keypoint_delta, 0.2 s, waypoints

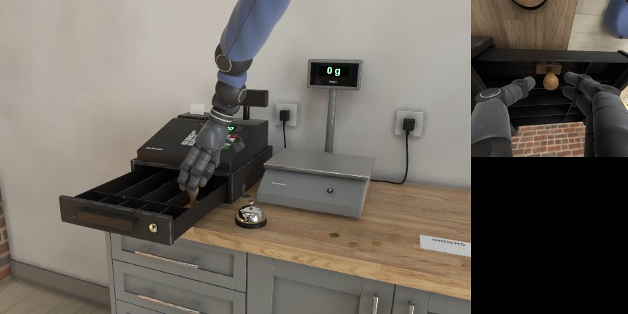R -101 344 996, -34 94 3, -38 -11 -92, 54, tips 0 -39 177, 15 37 179, -15 38 179. Camera 446, 0 26 96, 100 -1 0

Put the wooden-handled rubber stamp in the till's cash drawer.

R508478500511504529487497471t500483500i500517500m500517500
